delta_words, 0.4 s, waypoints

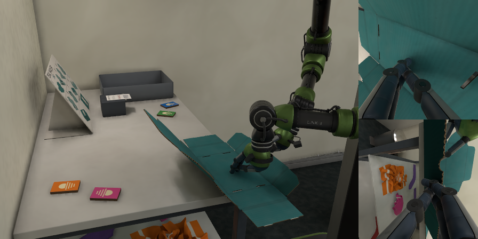R 291 566 1053, -80 38 -45, -34 -92 -18, 0, tips 0 27 140, 12 15 150, -12 22 157. L 198 564 923, -31 83 46, 45 55 -70, 0, tips 0 -27 140, 12 -22 156, -12 -22 156. Base. Camera 1375, 0 38 93, 100 0 0

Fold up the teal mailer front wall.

R left 54 up 29 near 20 tipaway 3 tipright 5t500506495i500500502m500493497 L right 3 down 11 tipnear 1 tipright 1t500495496i500520497m500513497 B500500500
